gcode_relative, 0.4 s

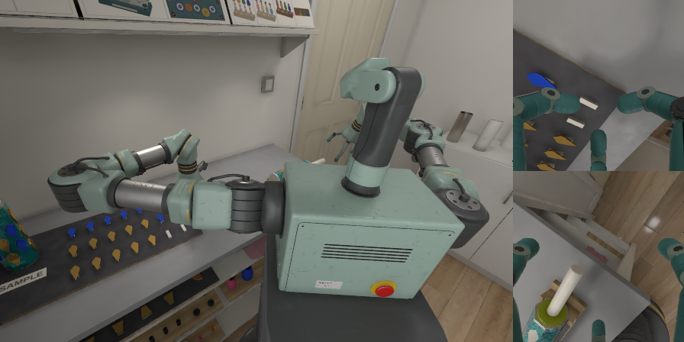R 726 -211 135, 29 23 -93, -72 -59 -37, 138, tips 0 -77 147, 67 39 147, -67 39 147. L 295 416 98, 0 0 -100, 15 -99 0, 43, tips 0 29 132, 26 -15 133, -25 -15 133. Base. Camera -335 196 659, 84 0 -54, 3 -100 5

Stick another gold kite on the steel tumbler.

T1 G91 G1 X0.0 Y0.0 Z0.0 A0.0 B0.0 C0.0 S137.4
T2 G91 G1 X-64.0 Y81.1 Z-38.0 A0.3 B-0.3 C16.1 S43.2
